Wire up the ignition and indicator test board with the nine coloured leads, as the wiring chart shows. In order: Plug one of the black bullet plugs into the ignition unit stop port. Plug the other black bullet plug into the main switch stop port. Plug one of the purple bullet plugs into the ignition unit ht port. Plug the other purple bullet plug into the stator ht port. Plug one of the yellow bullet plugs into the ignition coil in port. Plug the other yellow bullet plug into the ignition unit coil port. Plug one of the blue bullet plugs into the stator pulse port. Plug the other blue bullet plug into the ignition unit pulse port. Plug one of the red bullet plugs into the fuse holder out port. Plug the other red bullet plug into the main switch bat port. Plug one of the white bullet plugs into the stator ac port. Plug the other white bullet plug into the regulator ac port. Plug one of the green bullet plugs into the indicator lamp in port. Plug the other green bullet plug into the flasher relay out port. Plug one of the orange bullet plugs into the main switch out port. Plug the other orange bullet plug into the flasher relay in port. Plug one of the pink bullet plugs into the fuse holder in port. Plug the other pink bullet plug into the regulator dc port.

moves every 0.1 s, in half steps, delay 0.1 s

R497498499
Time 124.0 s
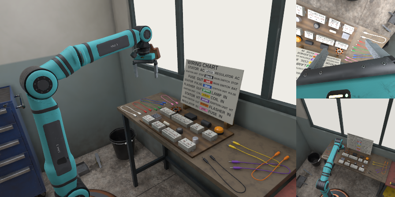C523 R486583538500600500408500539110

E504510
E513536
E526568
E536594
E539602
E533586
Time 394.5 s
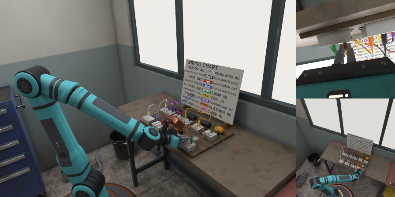C523 R531647475576540551445500583009

R498496499500500500511
hold
hold
hold
R495494497
R482474488
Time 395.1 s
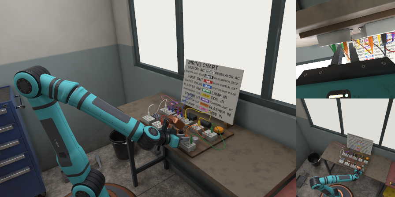C523 R531647475576540551445500583020

R467448481
R466412489498496503500
R472388510493490510500
R484396545486482517500
R492416575480476525506
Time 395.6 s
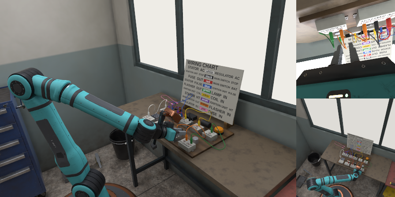C523 R527635475574542552442500582020

R497442596476470530500
R499458606473468532500
R498472608470466532500
R498480609469466531500
R498490610466464528500
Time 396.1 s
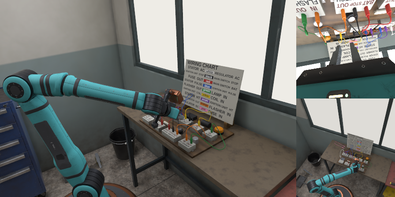C523 R526625493554564555428500570026

R499494610465464527500
R499500611464464525500
R498500612464464525500
R499502613463466524500
R498502613462466522500
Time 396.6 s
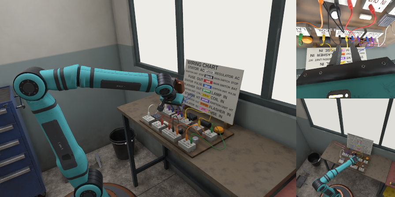C523 R526625515527585546413501550026

R499502614461466520500
R498502614460464519500
R498502614459464517500
R497502614460464514500
R495500612460466512500
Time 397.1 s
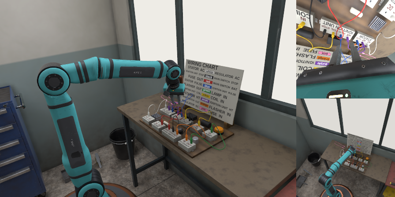C523 R526625534510596528405500531026

R495498612459466510500
R496498613457466509500
R495498613457466507500
R496498614456466505500
R497498613456466503500
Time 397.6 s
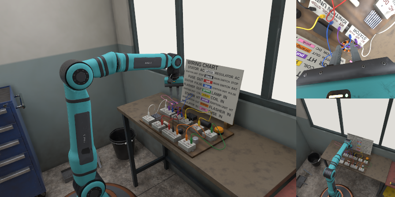C523 R526626558500600499400500507026

R496500613456466499500
R497504612456466497500
R494516612456466495500
R495530612456466495500
R496548612457466491500
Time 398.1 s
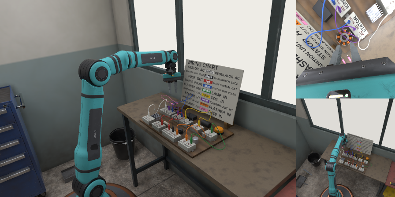C523 R526627577504596474401500487026

R496562611457466490500
R495570607460466488500
R494574599464468489500
R497572576472476490500
R496568549481484494500
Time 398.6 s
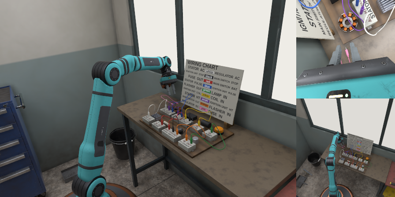C523 R526640598519585450406500465026

R498550523
hold
hold
hold
hold
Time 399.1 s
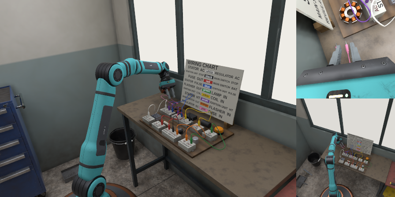C523 R526647601522582447408500462026

hold
R498520499
R499544497
R499558497498502499500
R499558497
R498546499
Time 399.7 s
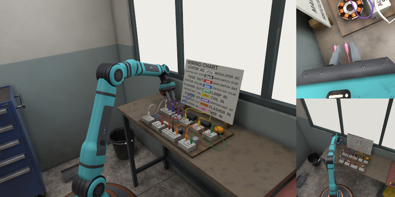C523 R526654601522582446407500462026

R498532499
R498518499
hold
hold
R498498499502500501474
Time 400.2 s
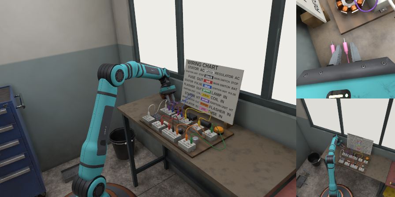C523 R526659601521581446407500462026

hold
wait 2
R498496499
R498486499
R497472501
R496454505
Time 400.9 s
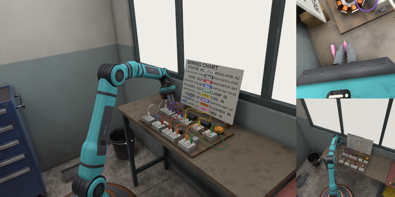C523 R526658601521582447407499462010

R494442509
R494452509
R496468505
hold
hold
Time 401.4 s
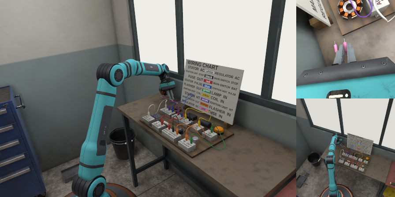C523 R525650603521582447407499462010

hold
hold
R493462491506502500500
R489426485514506503500
R484384476523510507500
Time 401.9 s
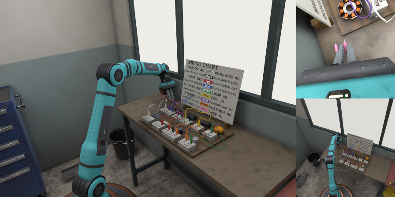C523 R525649602521582447407500463010

R481362471528514511500
R482352469530514511500
R479346469530514511500
R479344470531514508500
R479342468531516508500
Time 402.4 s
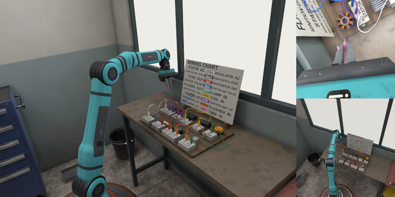C523 R522621597511592463404500471010

R480342469531516507500
R481342470531516509500
R481342470531514508500
R480342471531514507500
R480342469531514507500
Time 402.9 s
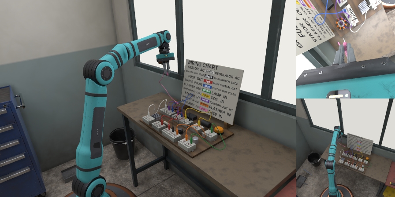C523 R518592592503598482402500481010

R479340469533514507500
R479342472534514504500
R475342476534516503500
R459346488538516503500
R439354505540518503500
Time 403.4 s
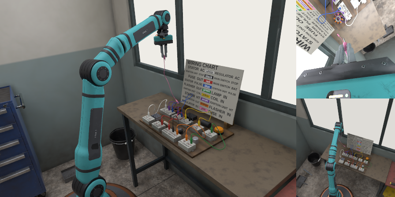C523 R515562587500600504400500490010

R413380532544520502500
R390406556544520501500
R374440576542518500500
R366468587540516501500
R364490594538516500500
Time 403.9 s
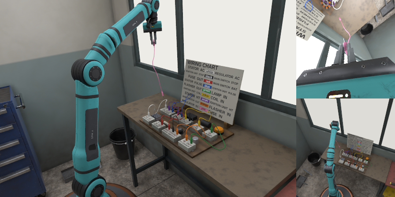C523 R496546597501596530400500502010

R366508595540516499500
R372534590542518498500
R385562580544518495500
R410594552544520494500
R440618519543520493500
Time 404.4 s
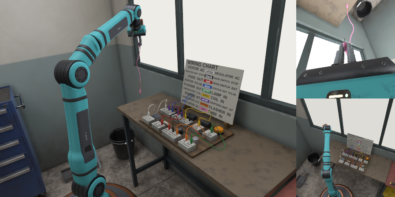C523 R474552613507585552401500514010

R473630478539520493500
R498630441536518494500
R518620411531518492500
R529606389525518493500
R536592374521518493500
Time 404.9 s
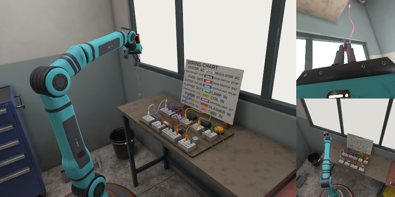C523 R472575604518570569403499525010

R541580365519518493500
R544574363517518493500
R545572361515518493500
R544574361511516494500
R544576361509516495500
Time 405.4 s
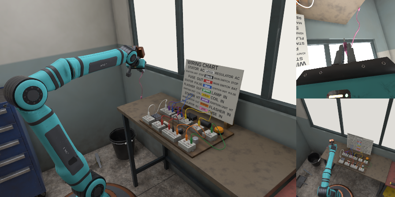C523 R481589579528561574407499536010

R542580364507516495500
R543582364506518498500
R543586367502518499500
R546588368500518500500
R545592368499518498500
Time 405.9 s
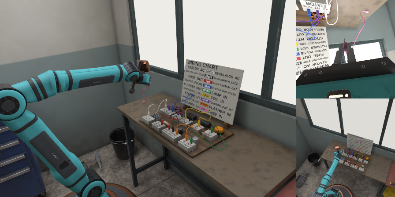C523 R489605554536558573411499545010

R544592370499516498500
R542596371497516499500
R540600379498516501500
R533606402
R525610429498510501500
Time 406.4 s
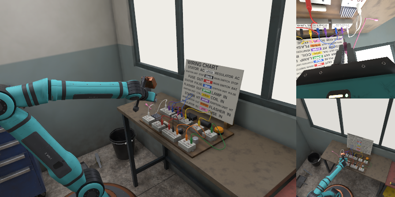C523 R496621534543557570415499553010

R515602457
R509586477
R502558489
hold
hold
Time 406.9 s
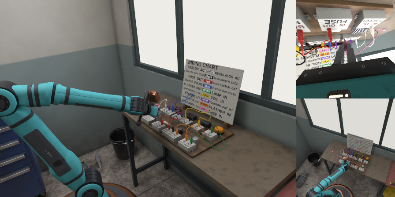C523 R499638526545558568417500556010

hold
hold
hold
hold
hold
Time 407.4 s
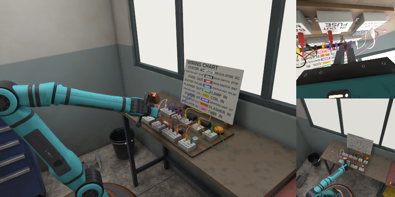C523 R498639526545558568417500556010

hold
R502500499
hold
hold
hold
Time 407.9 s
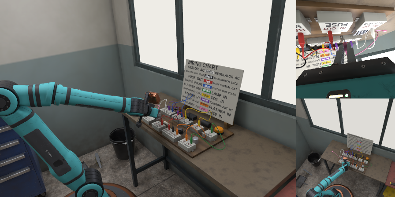C523 R499639526545558568417500556010

hold
R498510494502500499500
R496520491503500498500
R495528489
R497528492
R498526497
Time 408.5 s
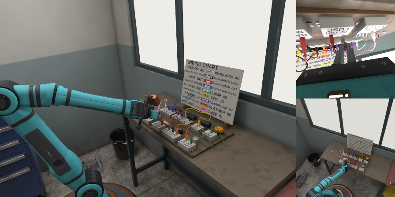C523 R498642525546557568417500556010

R499526498
R499524498
R501522497
R499524498
R499524498
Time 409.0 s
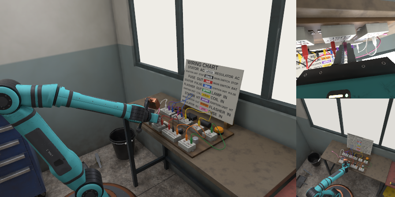C523 R498646525546556569417500556010

hold
hold
R499504498
R499498498
hold
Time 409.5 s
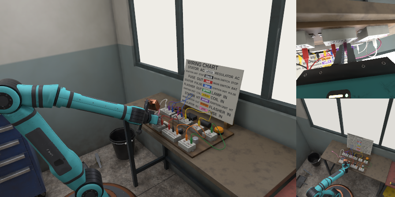C523 R498648525546556569417500556010

hold
R499496498
hold
hold
hold
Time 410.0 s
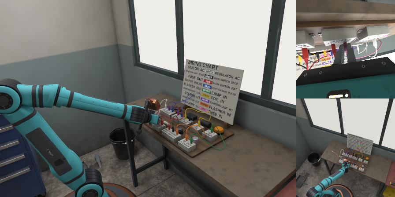C523 R498648525546557568417500556010

R499496498500500500510
hold
hold
hold
R495486489
R486462476
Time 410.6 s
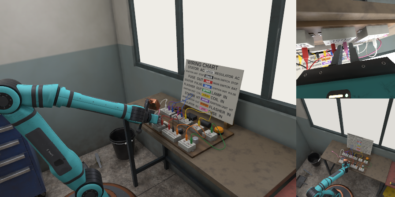C523 R498647525546557568417500556020

R479430473497500502500
R479398483492500506500
R482396505482502512500
R485414524472502519500
R488442539463504524540
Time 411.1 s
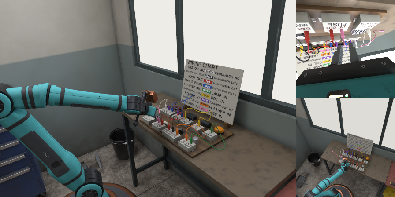C523 R494632524543564564417500556020

R491462547459508528540
R491476552457510529540
R490484553458514531527
R489490554459516532500
R489492555461520531500
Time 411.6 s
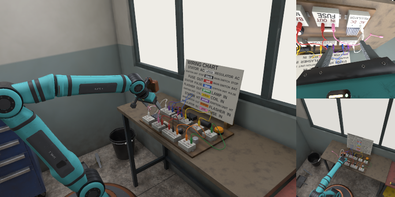C523 R493627532533583544420500560080

R488494557462522532500
R488494558464524532500
R487494559466528531500
R486494559469530531500
R484494558473534532500
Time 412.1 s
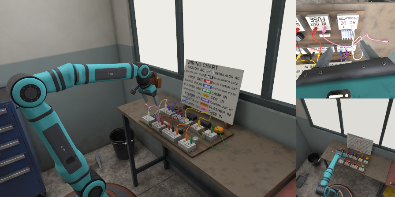C523 R490626544518597517432500573080

R485494557474536533500
R486496556477538533500
R487496556480540532500
R486498554482542529500
R486496553485544528500
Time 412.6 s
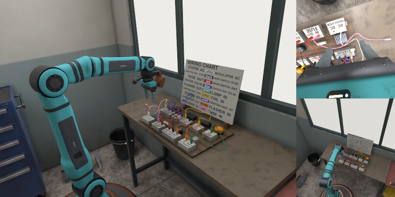C523 R488626555499600500452500588080

R485496551488544525500
R487496551491546527500
R487496549494548526500
R488496549494548523500
R487496546496550522500
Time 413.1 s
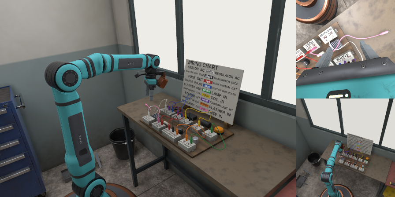C523 R486626564483599496477500597080

R488498547498550518500
R488498545499550518500
R489500543501552516500
R490502542502552516500
R488502541503552514500
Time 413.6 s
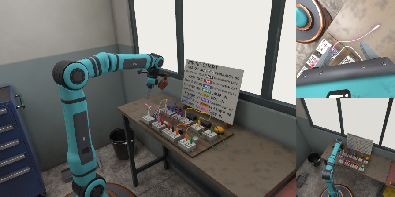C523 R484626574471595504513500599080

R489504540504552512500
R489504539504552509500
R489504538505554509500
R487504536505554509500
R489504535505554507500
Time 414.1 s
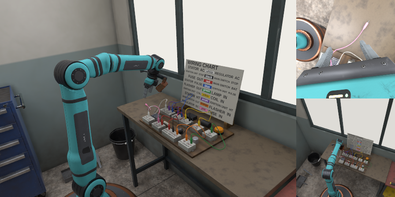C523 R482627580467593515542500591080

R489504535505554506500
R488504535505554504500
R490502534505554504500
R489502534504554502500
R489504532503554503500
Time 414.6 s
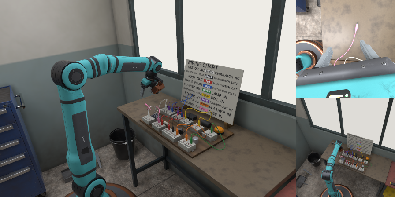C523 R480628588473591530573500568080

R490504532503554503500
R491504531502554501500
R491502530503554500500
R489502531503552499500
R492502525503544499500
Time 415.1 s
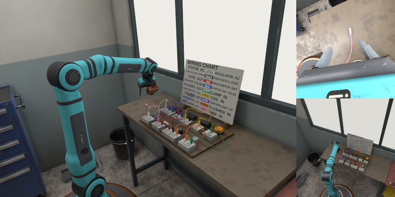C523 R479629594484591538592500539080

hold
hold
R498498501
hold
hold
